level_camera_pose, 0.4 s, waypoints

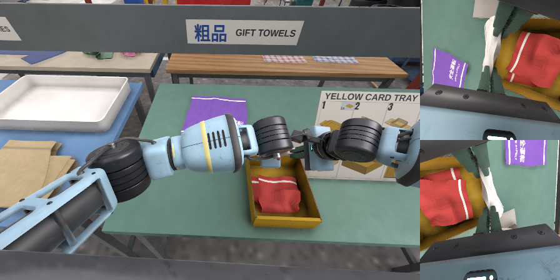R 263 465 357, -18 85 49, 4 -49 87, 4. L 181 467 364, 25 85 46, -3 49 -87, 4. Base. Camera 1396, 0 75 67, 100 0 0
R566616339482585549504451587004 L545617341525585546497549413004 B500500500

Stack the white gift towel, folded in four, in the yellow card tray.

R565627322483587546504454589000 L545627323526586544496547412000
